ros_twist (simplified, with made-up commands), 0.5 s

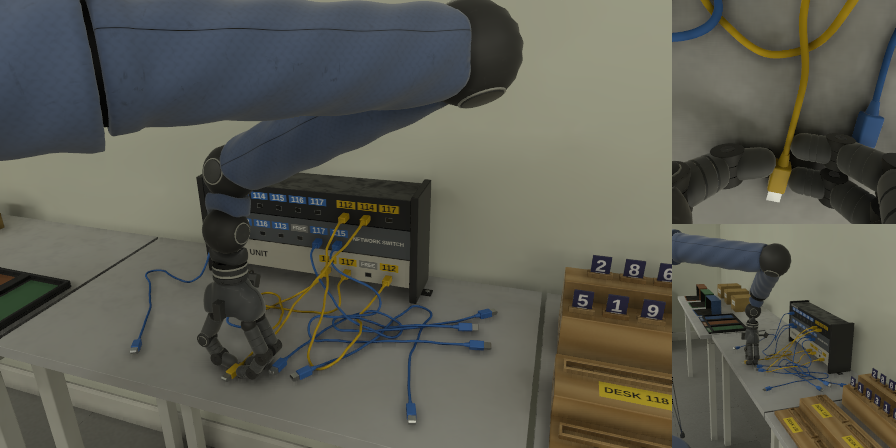R 522 -252 2, -7 -1 -100, -11 -99 2, 10, tips 0 -18 158, 15 14 159, -15 14 161. Base. Camera -197 -680 624, 87 29 -39, 30 -95 -4

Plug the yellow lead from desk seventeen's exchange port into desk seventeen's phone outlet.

twist: {linear: {x: 0.000, y: 0.000, z: 0.000}, angular: {x: 0.00, y: 0.00, z: 0.00}}
gripper: {position: 0.009}
thumb: {thumb_x: 0.000, thumb_y: -0.004, thumb_z: -0.001}
index: {index_x: 0.000, index_y: -0.010, index_z: 0.000}
middle: {middle_x: 0.000, middle_y: 0.004, middle_z: 0.000}
cmd_vel: {linear: {x: 0.000, y: 0.000}, angular: {z: 0.000}}
